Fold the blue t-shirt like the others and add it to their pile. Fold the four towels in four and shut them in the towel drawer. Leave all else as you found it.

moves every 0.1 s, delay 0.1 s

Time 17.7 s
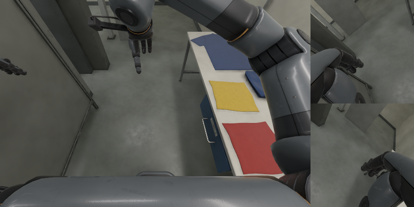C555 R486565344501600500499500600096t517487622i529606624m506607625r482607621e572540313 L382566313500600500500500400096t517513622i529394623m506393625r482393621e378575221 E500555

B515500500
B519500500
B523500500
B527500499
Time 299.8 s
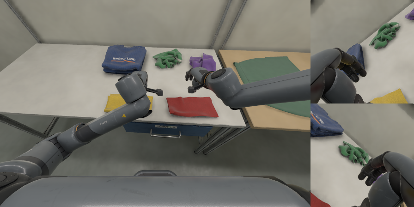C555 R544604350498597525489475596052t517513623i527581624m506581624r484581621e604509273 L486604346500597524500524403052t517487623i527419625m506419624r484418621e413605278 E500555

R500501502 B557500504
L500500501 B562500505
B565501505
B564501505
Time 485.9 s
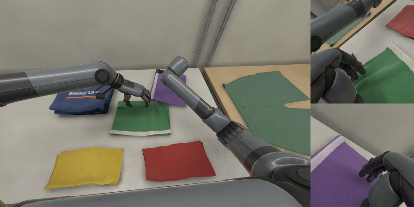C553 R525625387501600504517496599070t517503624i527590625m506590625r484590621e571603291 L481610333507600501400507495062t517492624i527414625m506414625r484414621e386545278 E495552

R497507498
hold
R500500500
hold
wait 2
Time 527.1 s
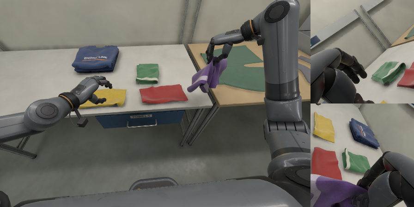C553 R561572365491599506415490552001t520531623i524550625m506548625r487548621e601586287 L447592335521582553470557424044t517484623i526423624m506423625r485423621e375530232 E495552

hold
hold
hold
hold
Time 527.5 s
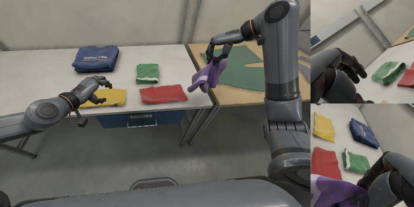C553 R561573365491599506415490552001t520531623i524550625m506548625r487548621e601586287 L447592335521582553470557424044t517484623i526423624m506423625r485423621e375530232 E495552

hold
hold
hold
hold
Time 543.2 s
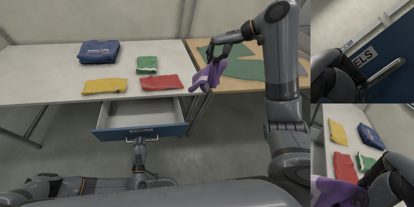C553 R561573365492599506415490552001t520531623i524550625m506548625r487548621e601586287 L483665311495550586503586450000t516464623i524447626m506448623r487448622e411613250 E495552

B483500500
B483500500
B483500500
B483500500
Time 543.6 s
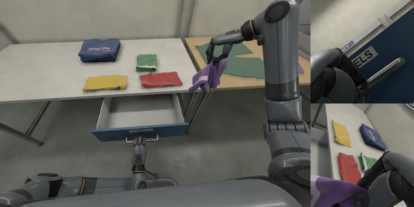C553 R561573365492599506415490552001t520531623i524550625m506548625r487548621e601586287 L483665311495550586503586450000t516464623i524447626m506448623r487448622e411613250 E495552

B483500500
B483500500
B483500500
B483500500
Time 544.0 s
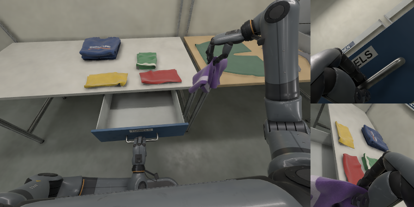C553 R561573365492599506415490552001t520531623i524550625m506548625r487548621e601586287 L483665311495550586503586450000t516464623i524447626m506448623r487448622e411613250 E495552

B483500500
B483500500
B483500500
B484500500
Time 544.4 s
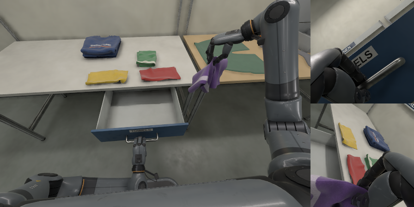C553 R561573365492599506415490552001t520531623i524550625m506548625r487548621e601586287 L483665311495550586503586450000t516464623i524447626m506448623r487448622e411613250 E495552

B484500500
B485500500
B485500500
B485500500
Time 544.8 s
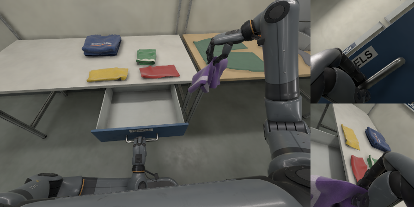C553 R561573365492599506415490552001t520531623i524550625m506548625r487548621e601586287 L483665311495550586503586450000t516464623i524447626m506448623r487448622e411613250 E495552

B486500500
B486500500
R500500500 B487500500
B488500500
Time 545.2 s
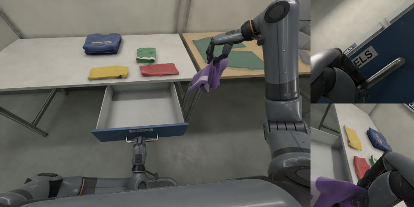C553 R561573365492599506415490552001t520531623i524550625m506548625r487548621e601586287 L483665311495550586503586450000t516464623i524447626m506448623r487448622e411613250 E495552

B488500500
B488500500
B489500500
L500499497 B502500500
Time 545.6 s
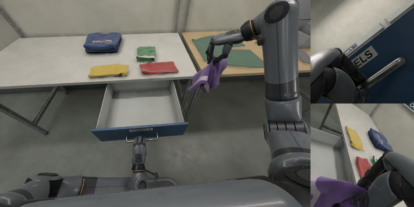C553 R561573365492599506415490552001t520531623i524550625m506548625r487548621e601586286 L483665312495550586504586450000t516463623i524445626m506447624r487447622e412613250 E495552

L501499493
hold
hold
hold
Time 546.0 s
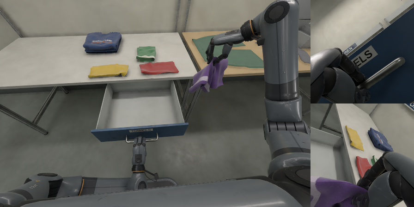C553 R561573365492599506415490552001t520531623i524550625m506548625r487548621e601586286 L483665311495551586503586449000t516463623i524447626m506448623r487448622e411613249 E495552

Lm500503498
hold
hold
hold
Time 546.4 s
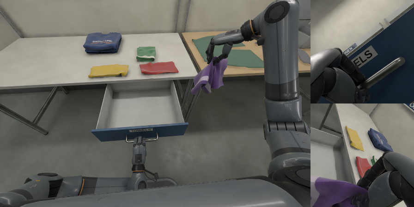C553 R561573365492599506415490552001t520531623i524550625m506548625r487548621e601586287 L483665311495551586503586450000t516463623i524447626m506448623r487448622e411613250 E495552

hold
L500499499
hold
hold
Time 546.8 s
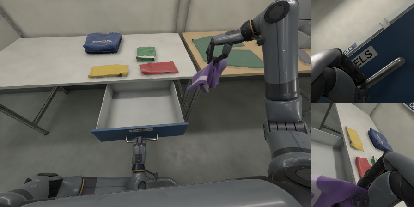C553 R561573365492599506415490552001t520531623i524550625m506548625r487548621e601586287 L483665311495551586503586450000t516463623i524447626m506448623r487448622e411613250 E495552

hold
hold
hold
hold
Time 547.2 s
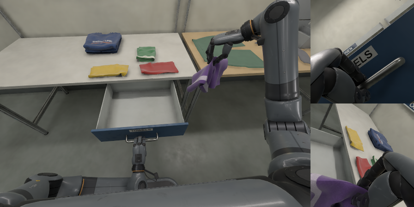C553 R561573365491599506415490552001t520531623i524550625m506548625r487548621e601586287 L483665311495551586503586450000t516463623i524447626m506448623r487448622e411613250 E495552

hold
hold
hold
hold
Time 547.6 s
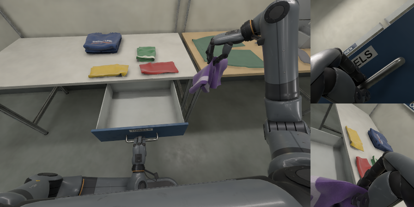C553 R561573365491599506415490552001t520531623i524550625m506548625r487548621e601586287 L483665311495551586503586450000t516463623i524447626m506448623r487448622e411613250 E495552

hold
hold
hold
hold
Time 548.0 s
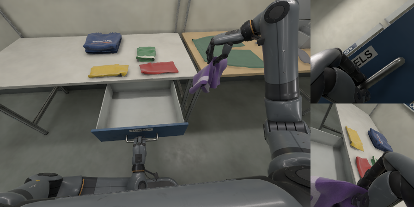C553 R561573365491599506415490552001t520531623i524550625m506548625r487548621e601586287 L483665311495551586503586450000t516463623i524447626m506448623r487448622e411613250 E495552

hold
hold
hold
hold
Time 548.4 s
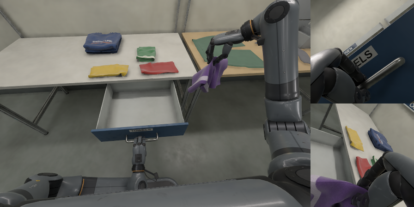C553 R561573365491599506415490552001t520531623i524550625m506548625r487548621e601586287 L483665311495551586503586450000t516463623i524447626m506448623r487448622e411613250 E495552

hold
hold
hold
hold
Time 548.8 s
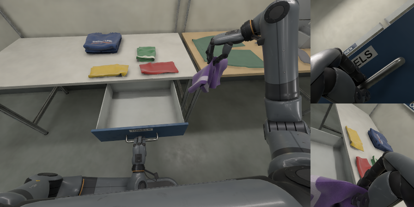C553 R561573365491599506415490552001t520531623i524550625m506548625r487548621e601586287 L483665311495551586503586450000t516463623i524447626m506448623r487448622e411613250 E495552

hold
hold
hold
hold
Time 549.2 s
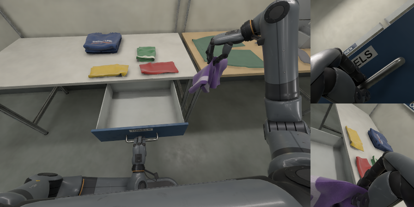C553 R561573365491599506415490552001t520531623i524550625m506548625r487548621e601586287 L483665311495551586503586450000t516463623i524447626m506448623r487448622e411613250 E495552

hold
hold
Lt504475489m500502499r500504498
hold
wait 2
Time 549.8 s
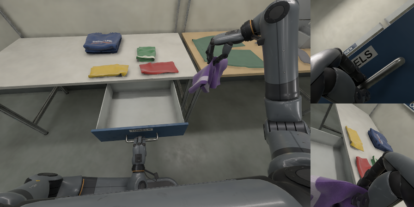C553 R561573365491599506415490552001t520531623i524550625m506548625r487548621e601586287 L483665311495551586503586450000t516463623i524447626m506448623r487448622e411613250 E495552

hold
hold
hold
hold
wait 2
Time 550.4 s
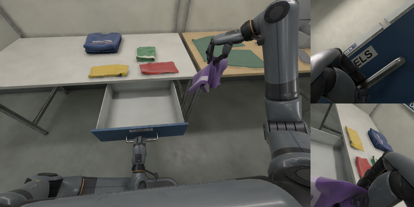C553 R561573365491599506415490552001t520531623i524550625m506548625r487548621e601586287 L483665311495551586503586450000t516463623i524447626m506448623r487448622e411613250 E495552

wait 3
Lt502484495i499511496r500502499
Lt500497499i500502499m500501500r500501500
Lt500501500i500499500m500499500r500499500
Lt500501500i500499500m500498500r500499500
Lt500501500i500498500m500497500r500498499
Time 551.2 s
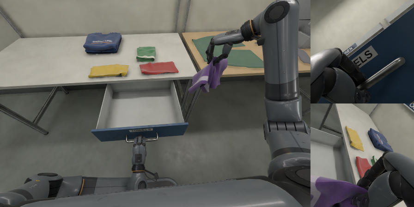C553 R561573365491599506415490552001t520531623i524550625m506548625r487548621e601586287 L483665311495550586503586450004t516466623i524445626m506446624r487446622e411613250 E495552

Lt500502500i500498500m500497500r500497500
L500500500t500507500i501490499m500492500r499490499
Lt501514500i501485499m500487501r499485499
Lt501517500i502482499m500484501r498484499
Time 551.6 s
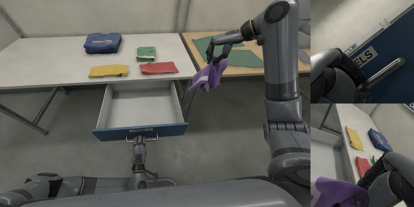C553 R561573365491599506415490552001t520531623i524550625m506548625r487548621e601586287 L483665311495550586503586450019t516472624i525436625m506438624r486437621e411613250 E495552

Lt500511500m500486501r499489500
Lt500504500r499492500
hold
Lr500498500
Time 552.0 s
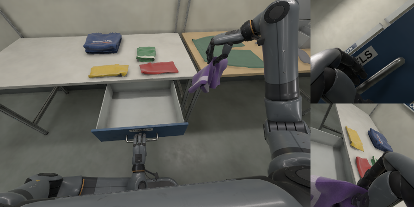C553 R561573365491599506415490552001t520531623i524550625m506548625r487548621e601586287 L483665311495550586503586450042t517483624i526424625m506424625r485424621e411613250 E495552

hold
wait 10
L500497493
L500494487
L500490484500501500500
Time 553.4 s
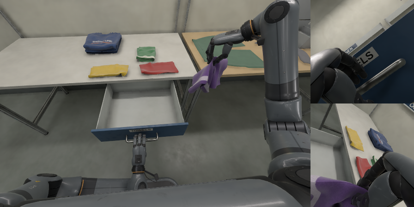C553 R561573365491599506415490552001t520531623i524550625m506548625r487548621e601586287 L483663308495551586503586449042t517483624i526424625m506424625r485424621e410613249 E495552

L500486484499501500500
L499480489494499500500
L499475496489498499500
L499471500486498499500
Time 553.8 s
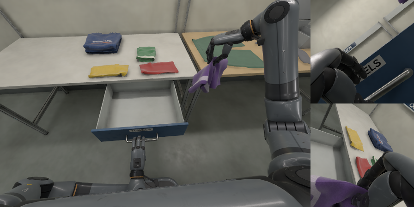C553 R561573365491599506415490552001t520531623i524550625m506548625r487548621e601586287 L483655304495558581504581442042t517483624i526424625m506424625r485424621e404610247 E495552

L498470501485498499500e483487501
L498471502485499499500
L498472505486499499500
L497473510486499499500
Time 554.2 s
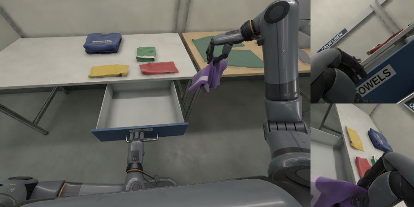C553 R561573365491599506415490552001t520531623i524550625m506548625r487548621e601586287 L482643304495575565507566425042t517482624i526424625m506424625r485424621e397605247 E495552

L496474514485499499500
L495475519485500499500
L495477522486500499500e494489514
L494479522486500500500e494489516
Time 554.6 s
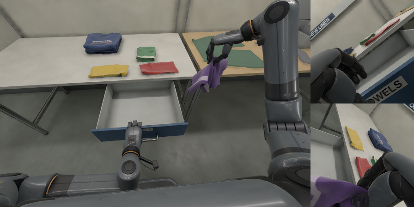C553 R561573365491599506415490552001t520531623i524550625m506548625r487548621e601586287 L479633312497589546507546412042t517482624i526424625m506424625r485424621e394600250 E495552

L493480523486502500500e493486516
L490481524488505500500e488480514
L488482526489508500500e485474513
L486484527489509500500e484470511
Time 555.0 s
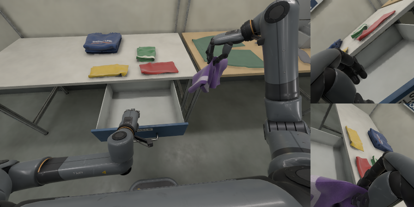C553 R561572365491599506415490552001t520531623i524550625m506548625r487548621e601586287 L475625322499596528500528404042t517482624i526424625m506424625r485424621e389591257 E495552

L484485528489509500500
L483486528489508501500
L482487527489508501500
L482487526491510500500
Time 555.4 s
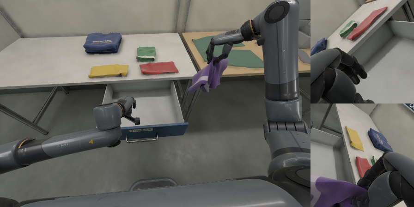C553 R561573365492599506415490552001t520531623i524550625m506548625r487548621e601586287 L468619333501599512486512402042t517482624i526424625m506424625r485424621e383578261 E495552

L483488523494512500500
L482488521496514500500
L482488520498514501500
L482489519499514501500
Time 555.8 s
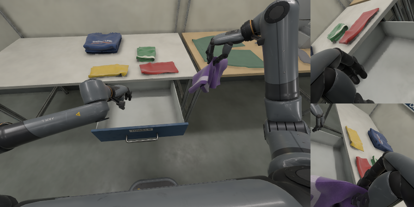C553 R561573365491599506415490552001t520531623i524550625m506548625r487548621e601586287 L461614343501600505466505406042t517482624i526424625m506424625r485424621e379567261 E495552

L481490518498515500500
L480490519498515500500
L480491518499514501500
L480492517499515501500
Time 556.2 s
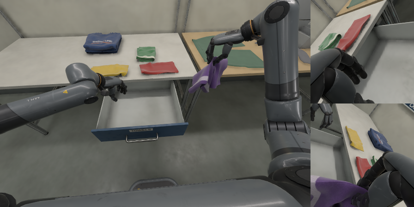C553 R561573365491599506415490552001t520531623i524550625m506548625r487548621e601586287 L453610351501600502446502416042t517482624i526424625m506424625r485424621e378559262 E495552

L480492516499515500500
L480493515499514500500
L480495514499515501500
L480496513499515500500e504494510
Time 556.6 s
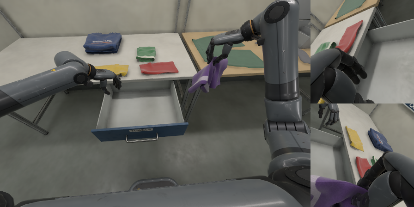C553 R561573365492599506415490552001t520531623i524550625m506548625r487548621e601586287 L444608357500600500428501431042t517482624i526424625m506424625r485424621e379555265 E495552

L479495512500515499500e504496509
L478496512501515500500
L479497511501515500500
L479497510500515499500
